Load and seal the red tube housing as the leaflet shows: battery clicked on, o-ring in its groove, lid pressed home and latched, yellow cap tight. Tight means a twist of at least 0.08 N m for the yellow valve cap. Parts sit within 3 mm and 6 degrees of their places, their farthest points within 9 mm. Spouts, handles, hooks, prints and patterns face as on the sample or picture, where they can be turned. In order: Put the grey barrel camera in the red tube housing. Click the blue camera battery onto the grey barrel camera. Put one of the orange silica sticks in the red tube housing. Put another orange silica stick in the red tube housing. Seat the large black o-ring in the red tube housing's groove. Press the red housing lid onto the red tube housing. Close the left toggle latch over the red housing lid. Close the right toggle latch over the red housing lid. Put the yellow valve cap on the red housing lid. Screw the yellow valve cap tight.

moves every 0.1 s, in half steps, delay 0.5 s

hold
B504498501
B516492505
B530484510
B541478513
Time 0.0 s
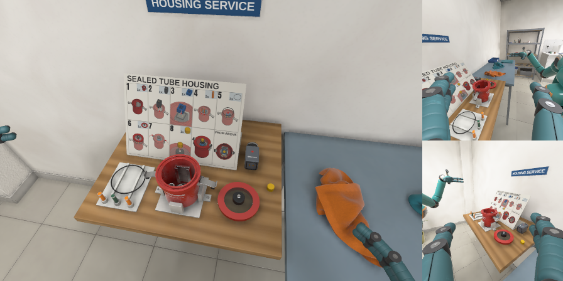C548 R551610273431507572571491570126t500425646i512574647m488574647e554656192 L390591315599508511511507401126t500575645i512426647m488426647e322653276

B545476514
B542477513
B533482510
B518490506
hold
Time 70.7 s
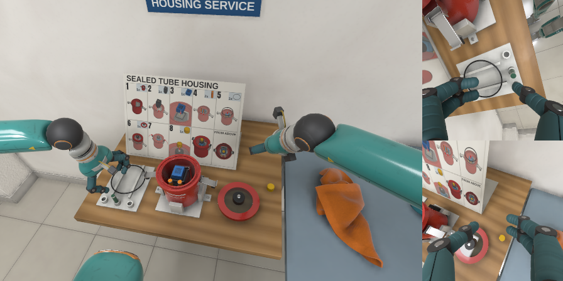C548 R536630355484582555596500529047t500467646i512532646m488531646e581564259 L421656345511599510442515420051t500540640i512472631m488473631e346583314

Lt500497500i500501500
L500502500
hold
hold
hold
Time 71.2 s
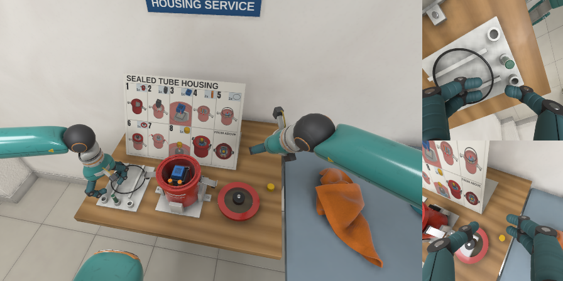C548 R536630355484582555596500529047t500467646i512532646m488531646e581564259 L414669347501600500435500424034t500527630i512476631m488477631e349589317

hold
L504512502t500496500i500505500m500505500
L506524505
L505528504500502500500t500496500i500505500m500505500
L501522502t500497500i500505500m500505500
Lt500497500i500505500m500505500
Lt500497500i500505500m500505500
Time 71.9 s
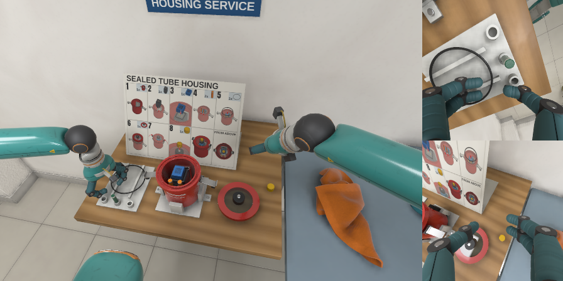C548 R536630355484582555596500529047t500467646i512532646m488531646e581564259 L414669347500600500435500424031t500525630i512477631m488477631e349590317

Lt500496500i500505500m500505500
L500504500t500496500i500505500m500505500
L500504500t500496500i500505500m500505500
Lt500495500i500505500m500505500
Lt500495500i500505500m500505500
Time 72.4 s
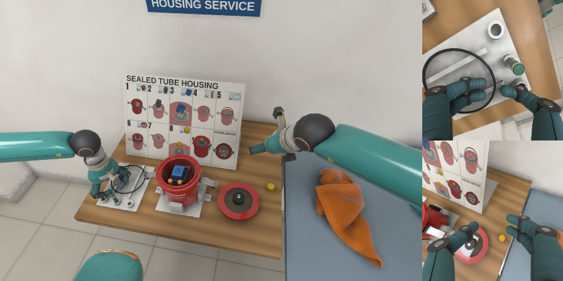C548 R536630355484582555596500529047t500467646i512532646m488531646e581564259 L415674348500600500434500424019t500520630i512484631m488483631e350593318

Lt500495500i500505500m500505500
Lt500495500m500504500
Lt500495500
L499500498t500500499i500501499m500501499
L500488500t500498498i500503498m500503498
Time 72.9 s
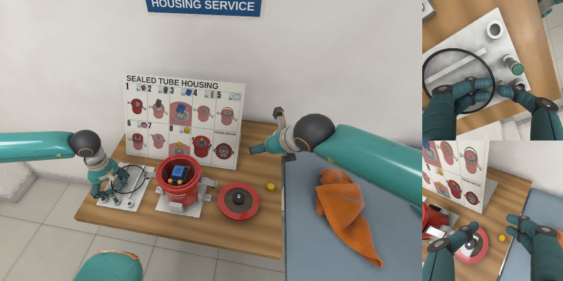C548 R536630355484582555596500529047t500467646i512532646m488531646e581564259 L415674348500600500434500424008t500516630i512491631m488490631e351593318

L500470500500498500500i500504497m500504497e498478497
L500452500500496500500t500496498i500505498m500504498e496468495
L497442500500490500500e494466495
L497426500500480500500t500495497i500505497m500505497e492462493
L501408502500468500500i500506496e494454492
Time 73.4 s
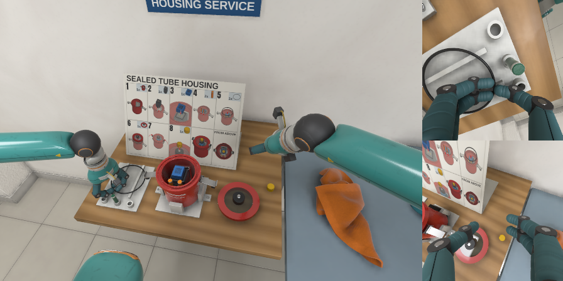C548 R536630355484582555596500529047t500467646i512532646m488531646e581564259 L415674348500600500434500425000t500511630i512494632m488494632e350593318

L517404499500458500500
L536416495499450498500
L558436493499444498500t500497499i500504497m500504497
L574458491500442500500
L584474491500442500500
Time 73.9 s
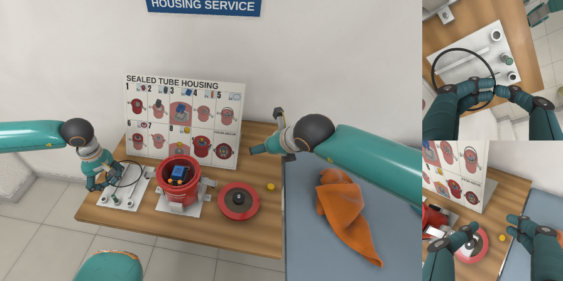C548 R536630355484582555596500529047t500467646i512532646m488531646e581564259 L414661348500600500441500419000t500511629i512495632m488494631e349585317

L588480490500442500500e575482528
L591484487499440498500
L594488488499440498500
L597490488502442499500t500495498i500506496m500505497
L599494487502442499500
